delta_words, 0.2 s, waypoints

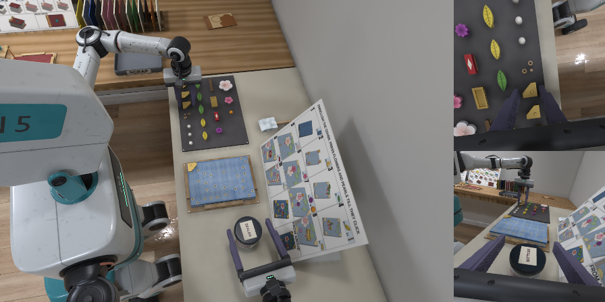R 90 803 201, -26 31 92, 96 0 28, 105. L -130 876 716, 0 100 0, -99 0 -15, 43. Base. Camera 898, 3 87 49, 100 -3 0

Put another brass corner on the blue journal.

R tipaway 0 L right 0 tipaway 0 close 17
